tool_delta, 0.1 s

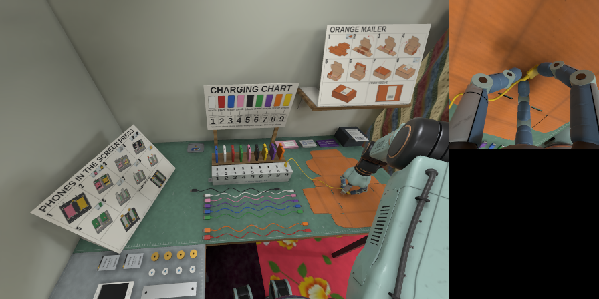R 576 675 401, 6 100 -1, 13 -2 -99, 21, tips 0 -13 147, 26 15 145, -11 6 147. Base. Camera 695, 0 71 71, 100 0 0

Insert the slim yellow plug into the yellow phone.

R503502502500499500493t500505500i498499502m505497500
